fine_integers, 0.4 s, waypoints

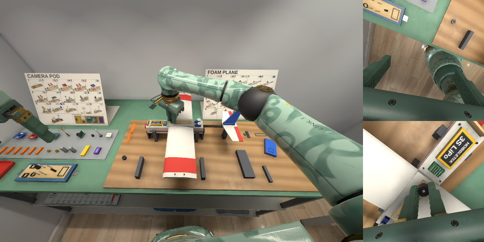R 560 -21 149, 0 0 -100, 73 68 0, 18. L 365 342 329, 0 0 -100, 0 -100 0, 110. Base. Head -8 46. Camera 150 -10 565, 69 -10 -72, -14 -99 0
56038,-2144,14899,12543,28775,63,1791,36508,34203,32950,31373,61,11,11000,0,0,0,-1382,8054

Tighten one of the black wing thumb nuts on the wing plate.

56083,-2285,14833,24039,20153,70,1202,36515,34159,32970,31378,62,13,11000,-2,-3,-2,-1377,8062
